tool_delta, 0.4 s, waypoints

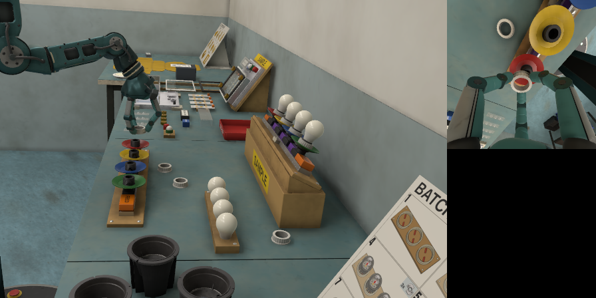R -221 407 1252, 0 100 0, -99 0 -12, 34, tips 0 -26 152, 22 13 153, -22 13 153. Base. Camera 1318, 2 34 94, 100 -7 0

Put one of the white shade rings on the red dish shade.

R507509515500500500485t500505498i492495497m508494497 B500500500
